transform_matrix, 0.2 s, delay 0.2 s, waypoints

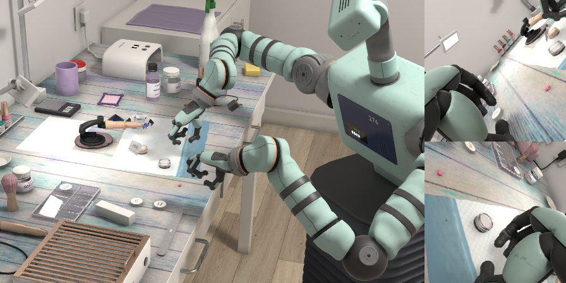R 491 -308 42, 2 -5 -100, 100 -1 2, 12, tips 15 22 91, 14 57 91, 5 36 62. L 568 -99 60, 27 -35 -90, -55 71 -44, 12, tips 14 -22 90, 15 -57 91, 5 -36 63. Camera 1250 1061 855, -47 -76 -46, -86 51 4
right matrix: 0.009 1.000 0.015 0.491 0.999 -0.008 -0.053 -0.308 -0.053 0.016 -0.998 0.042; gripper: 0.012; thumb: 0.015 0.022 0.091; index: 0.014 0.057 0.091; middle: 0.005 0.036 0.062
left matrix: -0.787 -0.553 0.272 0.568 -0.617 0.706 -0.348 -0.099 0.001 -0.442 -0.897 0.060; gripper: 0.012; thumb: 0.014 -0.022 0.090; index: 0.015 -0.057 0.091; middle: 0.005 -0.036 0.063

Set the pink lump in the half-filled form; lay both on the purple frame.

right matrix: -0.064 0.998 0.002 0.453 0.998 0.064 -0.020 -0.368 -0.020 0.001 -1.000 0.042
left matrix: -0.889 -0.410 0.203 0.560 -0.457 0.796 -0.397 -0.123 0.001 -0.446 -0.895 0.049; gripper: 0.011; thumb: 0.015 -0.022 0.091; middle: 0.005 -0.036 0.062
